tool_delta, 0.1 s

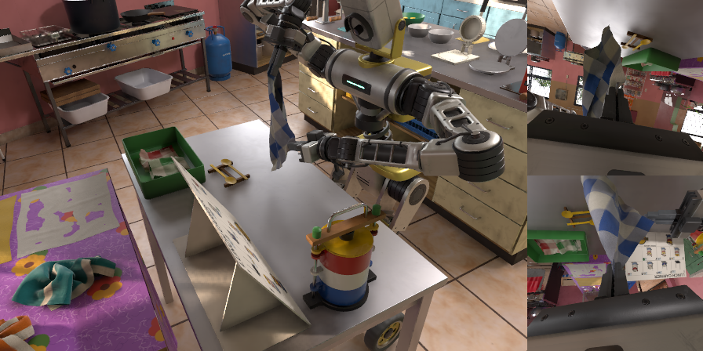R 13 380 1110, -37 84 -38, 71 0 -70, 2. L 68 560 989, -62 32 72, -76 -1 -65, 2. Base. Camera 757, -2 56 83, 100 4 0

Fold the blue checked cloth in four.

R496501507494499492499 L494504474512512504498
